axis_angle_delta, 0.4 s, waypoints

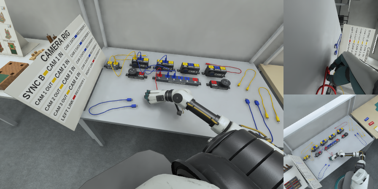R 457 -312 792, 81 -5 -59, 6 100 0, 1, tips 14 35 125, 16 58 127, 7 44 75, -10 40 66, -21 39 60. Base. Head -29 50. Camera 86 -41 1403, 52 -31 -80, -48 -88 3

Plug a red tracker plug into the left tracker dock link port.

position: 0.0 -0.1 -0.1; rotation: -0.48 0.84 -0.24 0.2; gripper: 0.0; thumb: 0.2 2.0 -0.7; index: 0.3 -1.9 -0.8; middle: 0.0 0.0 -0.5; ring: 0.0 0.0 -0.5; little: 0.1 0.1 -0.4
base: 0.0 0.0 0.0
